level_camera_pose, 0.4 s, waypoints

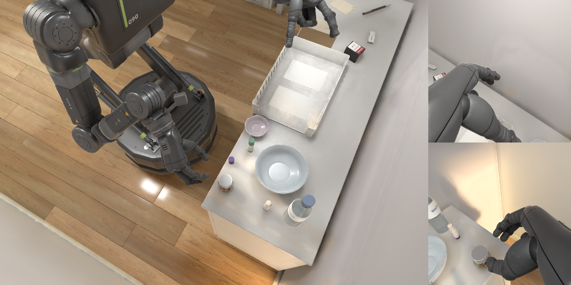R -62 743 271, 65 76 -7, -10 -1 -99, 35, tips 15 22 124, 23 72 126, 6 72 126, -10 40 66, -21 39 60. L 209 574 537, 21 60 -77, -96 -4 -29, 96, tips 15 12 123, 23 -106 124, 6 -106 125, -10 -40 66, -21 -39 60. Camera 880, -4 91 42, 100 5 0
R484686318565576493490499401035t500500500i500500500m500500500r500500500l500500500 L552643384521560423404496471096t500500500i500500500m500500500r500500500l500500500

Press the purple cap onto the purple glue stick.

R498698332555582483470500405035i500501500 Li499500500l500500501
